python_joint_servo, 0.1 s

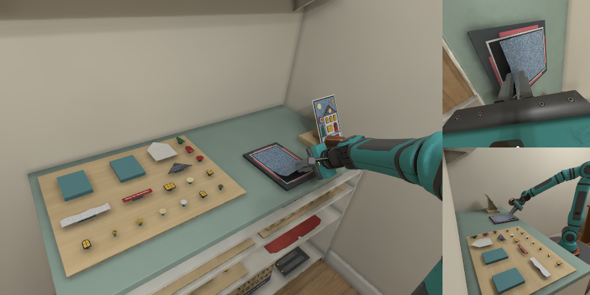R joints 68 -8 129 55 37 6, 381 -488 833, 65 -28 -71, 65 -27 71, 13. Camera 247 365 1417, 40 -73 -55, -85 -52 8
arm.servo_j([1.180, -0.134, 2.245, 0.961, 0.649, 0.106])
arm.gripper.move(0.013)

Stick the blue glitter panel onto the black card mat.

arm.servo_j([1.188, -0.135, 2.261, 0.978, 0.646, 0.079])
